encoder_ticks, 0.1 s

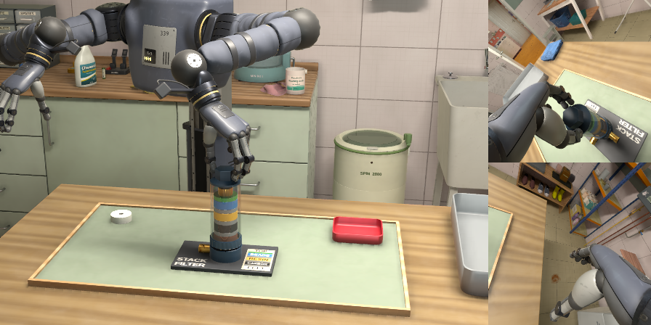R joints 81 15 -72 92 -134 94 -112, 594 7 241, 0 0 -100, 100 0 0, 96, tips 15 -12 123, 21 106 124, 4 106 125, -13 107 122, -28 104 102. L joints 117 65 -125 88 66 -92 110, 528 540 211, 0 0 -100, -3 -100 0, 47, tips 15 -16 124, 23 -78 125, 6 -78 125, -10 -41 64, -22 -39 58. Torso joints 746. Base. Camera 1605 1353 693, -77 -55 -33, -58 81 0
2973,2215,1232,3094,526,3118,776,96,15,-12,123,21,106,124,4,106,125,-13,107,122,-28,104,102,3378,2784,623,3051,2805,998,3298,47,15,-16,124,23,-78,125,6,-78,125,-10,-41,64,-22,-39,58,746,0,0,2048

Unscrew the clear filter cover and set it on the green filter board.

2973,2215,1232,3094,526,3118,776,96,15,-12,123,21,106,124,4,106,125,-13,107,122,-28,104,102,3392,2901,658,3145,2726,1146,3021,47,15,-15,124,23,-77,125,6,-78,125,-10,-41,65,-21,-39,59,746,0,0,2048
